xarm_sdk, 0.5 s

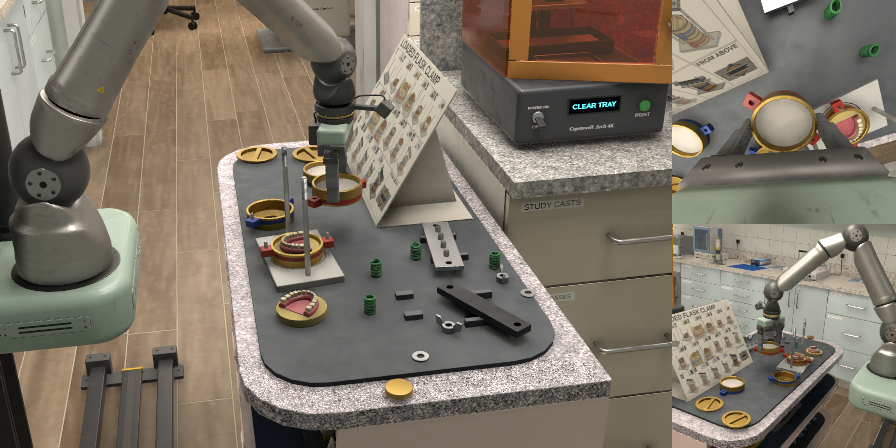R 493 150 103, 0 0 -100, -29 -96 0, 88. Base. Camera 283 -1300 741, 13 89 -44, 99 -15 -3
arm.set_servo_cartesian([493.0, 149.9, 103.2, 180.0, -0.1, -17.1])
arm.set_gripper_position(676)
base.move(0.0, 0.0, 0.0)

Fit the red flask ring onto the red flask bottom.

arm.set_servo_cartesian([441.6, 66.1, 102.6, 180.1, -0.1, -36.8])
arm.set_gripper_position(605)
base.move(0.0, -0.1, 0.0)
